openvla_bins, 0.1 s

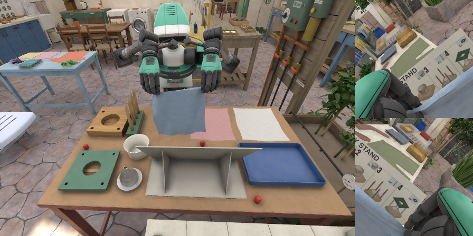R -84 -109 689, 6 87 49, 6 48 -87, 0, tips 16 38 125, 20 51 126, 4 48 126, -12 47 121, -28 49 109. L 110 -116 681, -2 87 50, 15 -49 86, 0, tips 15 -38 124, 21 -51 126, 4 -48 126, -12 -47 122, -28 -49 110. Base. Camera 696, -3 -77 -63

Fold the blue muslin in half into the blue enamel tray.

126 129 129 128 128 128 0 128 128 128 128 128 128 128 128 128 128 128 128 128 128 128 126 130 129 128 128 128 0 128 128 128 128 128 128 128 128 128 128 128 128 128 128 128 128 128 128
